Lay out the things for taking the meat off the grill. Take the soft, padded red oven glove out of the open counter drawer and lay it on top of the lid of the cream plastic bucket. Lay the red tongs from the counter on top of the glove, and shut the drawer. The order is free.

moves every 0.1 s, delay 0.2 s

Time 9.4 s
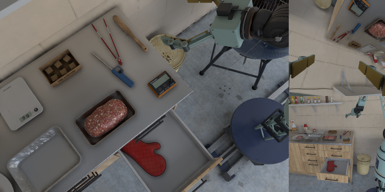C574 R522676373424550541452500412176e645532326

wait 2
R500502499499501499500
R501506497497502499500
R501510495494503498500
R502514493492505497500
R503517489490506496500
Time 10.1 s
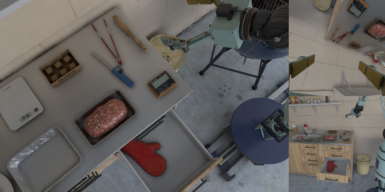C574 R522679372426553541450497413176e644532325

R503520483488507495500
R503522478486507494500
R502523472483507494500
R502523466481508494500
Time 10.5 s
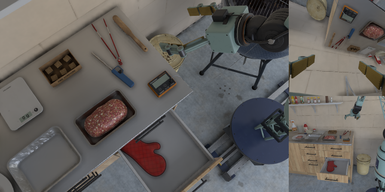C574 R523687366433563538441486420176e642533323

R501522459480508495500
R498520451478507495500
R497517446477506495500
R494512442475506496500
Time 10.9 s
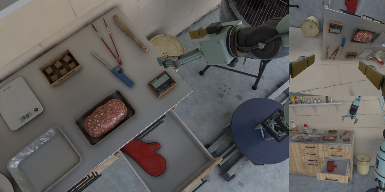C574 R523697347442578525430468437176e640534319

R492507437475505497500
R490502436475504497500
R488497436476503498500
R486491438477502499500
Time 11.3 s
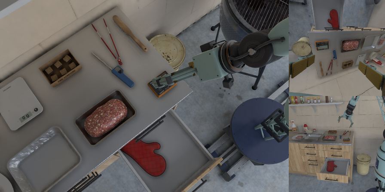C574 R521700325446584507423455455176e637535316

R485487442478502500500
R486485448480501500500
R488485456483500500500
R490487465485500501500
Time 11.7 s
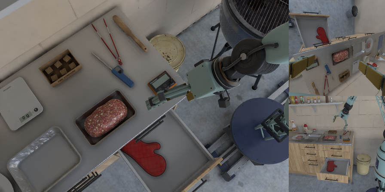C574 R515697301447583486421445473176e636536312

R492488473488500501500
R494491482491499501500
R496495491
R499498498
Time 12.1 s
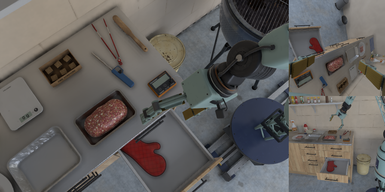C574 R512693288446580474421442483176e635536311

hold
hold
hold
R500507497497504499474
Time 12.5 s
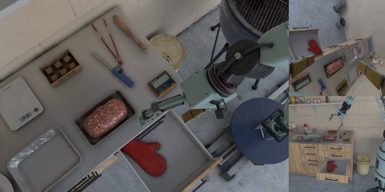C574 R511692288446579472421441484176e635536311

R500515493494508497500
R500524490492512496500
R500527489491515495500
R501529488491516494500
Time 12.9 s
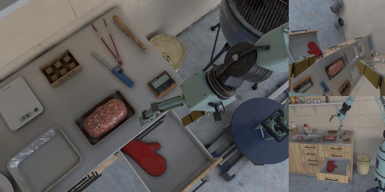C574 R512699285446579472417444500151e631538310

R501529488491515494500
R501530487491515495500
R501530488490516495500
R502530487490516495500
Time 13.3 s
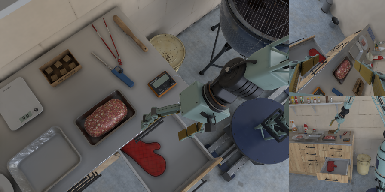C574 R512710280446580474416451523150e622544307

R501530487491516495500
R501530487492516495500
R502531487492516495500
R502532487492517495500
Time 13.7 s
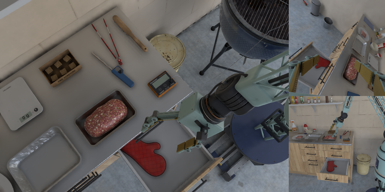C574 R512724274446581476422464551150e613550301

R502531487492517496500
R502531487492517496500
R502532488493517497500
R502532487494517497500
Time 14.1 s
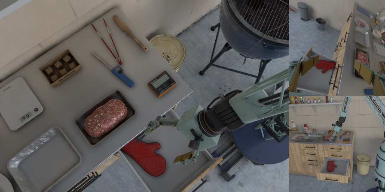C574 R513736269446581479434474571150e604558295

R502533486495518498500
R502533487495518498500
R503533487495518498500
R503533487496519498500
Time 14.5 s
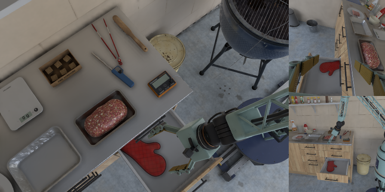C574 R514750264445582486454484587150e596568284

R503534487497519499500
R504534487498519499500
R504535488498519500500
R505535488498519500500
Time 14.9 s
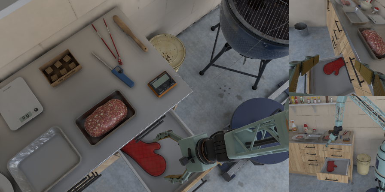C574 R515764259444583496479490597150e589579271

R504536488498519500500
R505536489498519500500
R505537488499519501500
R505539489499519501500
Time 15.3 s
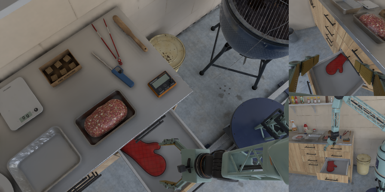C574 R517780254445583510510495599150e585592257

R505540489499519501500
R505542489499520502500
R505545489499519502500
R505550490499518502500
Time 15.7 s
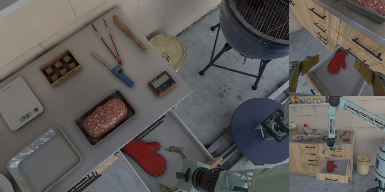C574 R519797249449583523538498592150e581609242

R504553492499517502500
R503555494499515502500
R502556496499512502500
R499556499499507501500
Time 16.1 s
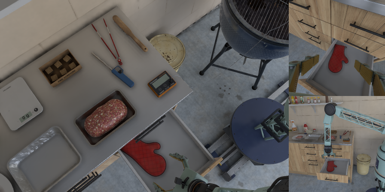C574 R520820246454582534559500580150e578631230

R497554500499503501500
R496543502
R497531502
R498515501
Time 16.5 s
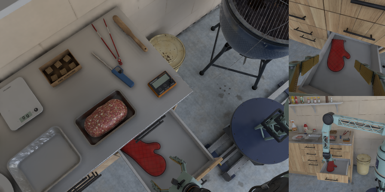C574 R519840247456582537564500577150e574653226

R499505500499498500500
hold
hold
R496510503
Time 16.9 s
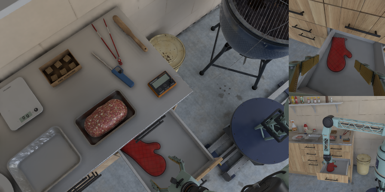C574 R519843247455582536563500578150e573657226

R492521507
R488534510
R487540511
R488544510
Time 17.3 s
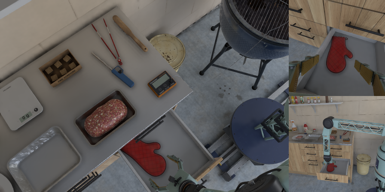C574 R516850249456582536563500578150e571665229

R489544509
R492540507499498501500
R494535505
R497527502
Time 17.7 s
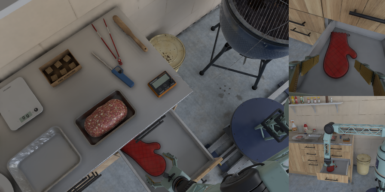C574 R512870253456582537563499578150e568683233

R499519500
R499510500
hold
hold
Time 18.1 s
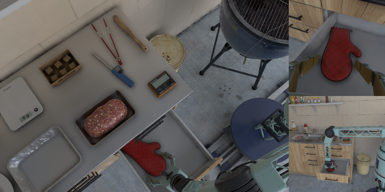C574 R511877254455582536563500578150e568692234

R500499499500500500460
R500500500500500500460
R500500500500500500460
R500500500500500500460
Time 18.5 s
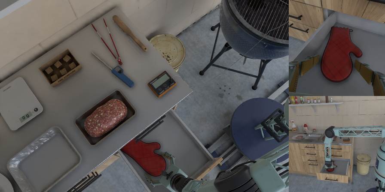C574 R511877254455582536562500578136e568692234

R500500500500500500460
R500500500500500500490
R500501500500500500490
R501501500500500500490
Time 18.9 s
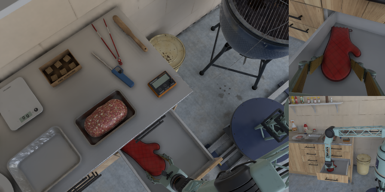C574 R511877254455582535562500578114e567691234

R501500500500500500490
R500500500500500500490
R500501500500500500490
R500501500500500500490
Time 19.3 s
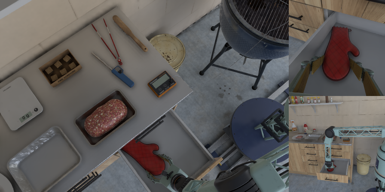C574 R511877254455582535562501578109e568691234

R500501500500500500490
R500501500500500500490
R500501500500500499490
R499500500500500499490
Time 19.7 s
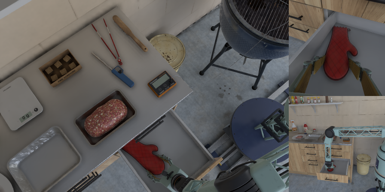C574 R511877254454582535562501578100e568692234

R499500500500500500490
R500500501500500500490
R500501500500500500490
R500501500500500500490
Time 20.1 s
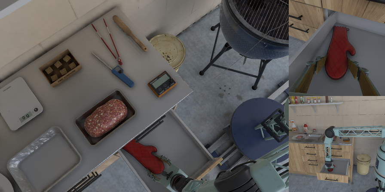C574 R511877254455582535562500578088e567691234

R500501500500500500490
R500501500500501500490
R500501500500501500490
R500502499500500500490
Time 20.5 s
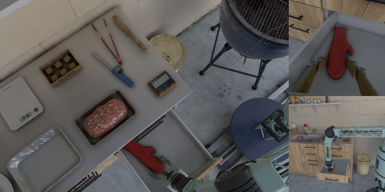C574 R511877254455582535562501578080e567691234

R499502499500500500490
R499502499500500500490
R499502499500501500490
R500502500500500500490
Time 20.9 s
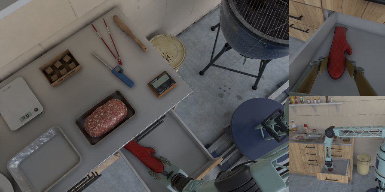C574 R511876254455582535562500579071e567691234

R500502500500500500490
R500502500500500500490
R499502500500501500490
R499502500500501500490
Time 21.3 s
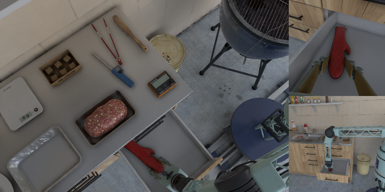C574 R511876254455582535562500578065e567691234

R501500499500500500490
R508492494500500500490
R516480487500500500490
R525467479
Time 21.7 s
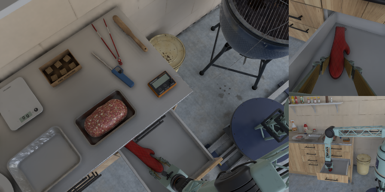C574 R513875252455582535562501578063e568690233

R531461477
R534457477
R533455481
R530452487
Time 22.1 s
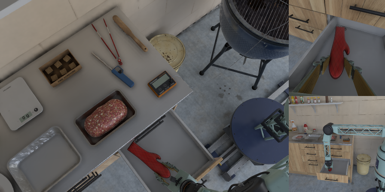C574 R525858243454582534561502579062e574674222

R526450493
R519457500
R512467503
R505483503
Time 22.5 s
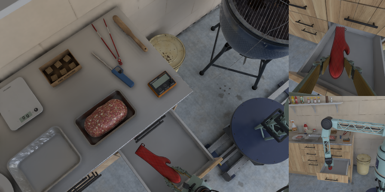C574 R535840240454582534562502579062e581654217

R501493501
hold
hold
R514499505
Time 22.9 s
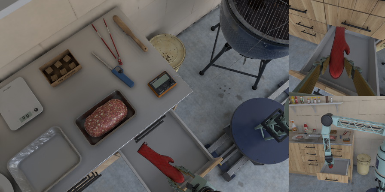C574 R536837241456582536562500578062e582650217

R530499510
R544497516
R551497522
R553498527500502499500
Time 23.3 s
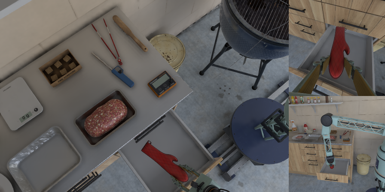C574 R549836245454582534562502579062e584649214

R552498529
R550498532501503499500
R549497534501504499500
R547497536501506499500
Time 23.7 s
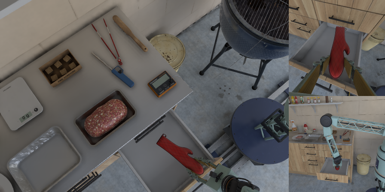C574 R568835255455583534563503578062e586650210

R546497538501506498500
R544497540501507498500
R542498542501508499500
R540498545501510499500
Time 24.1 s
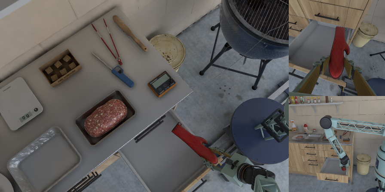C574 R589834272459584536569503572062e586655210

R537498547501511499500
R532499551501512498500
R527499552501513498500
R523499555502514498500
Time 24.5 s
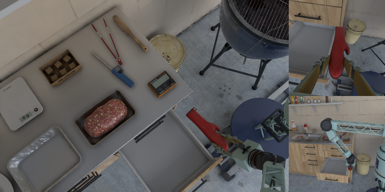C574 R604833292466585541579502561062e580664216

R519500556502514499500
R513501556502513499500
R508502555502511499500
R504502551501509499500
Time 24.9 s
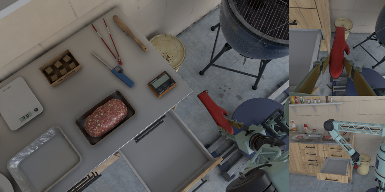C574 R611833315476585547589500545062e565670238

R500502547501508500500
R497502545501506500500
R494503544501504500500
R492504543500503501500
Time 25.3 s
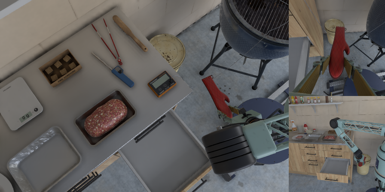C574 R611834334482585549593499536062e552672271

R491503543
R490503543
R489504543
R487505544
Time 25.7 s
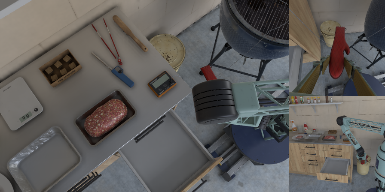C574 R608836350483586549594499534062e547672306

R485506545501499501500
R483507547501498501500
R480508550501497502500
R477509552501496502500
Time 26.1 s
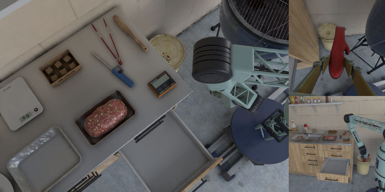C574 R602838369482585549594499535062e550670339

R475511552501496502500
R473513550502495502500
R470514548502495502500
R467516545502495502500
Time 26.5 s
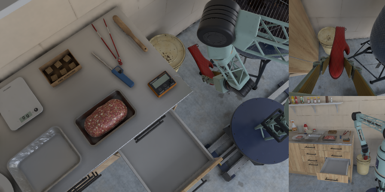C574 R591844393478584549591500541062e558668369

R465519543502495502500
R463521540502494502500
R462523537502494502500
R461525534501495502500
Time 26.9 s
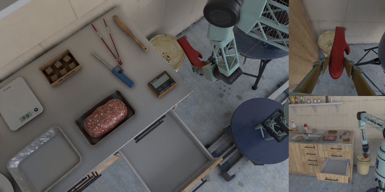C574 R578851409474583549588500547062e565670385

R461527532501495502500
R460529531501495502500
R461531529501495502500
R462534527501496502500
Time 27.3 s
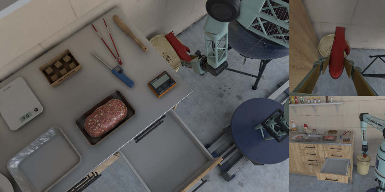C574 R562863423471582548585499553062e569677393

R464537525501496502500
R468541523501496502500
R475546519
R484547514
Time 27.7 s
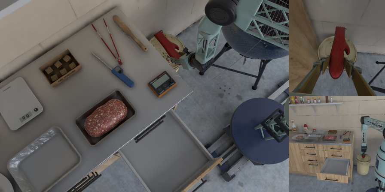C574 R546881436468582548582499557062e571691397

R491543508501499503500
R496534503
R498525499
R499515498500500500540
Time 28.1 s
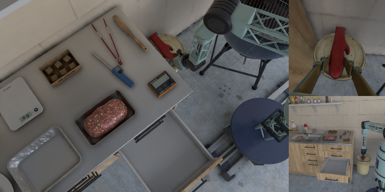C574 R543896440466581548582500557062e574709398

R500506498500500500540
R499500499500500500540
R500500499500500500540
R500500499500500500540
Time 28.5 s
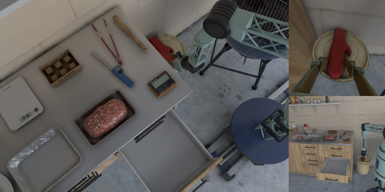C574 R543900440466581548582500557094e575713397

R500500499500499500540
R500500500500499500531
hold
R500500500
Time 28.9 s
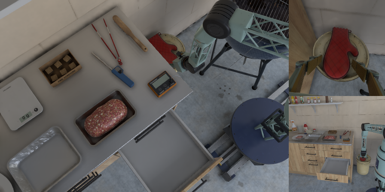C574 R543900440466581548581500558146e575713397

hold
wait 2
R501485498
R503469495
R506454491
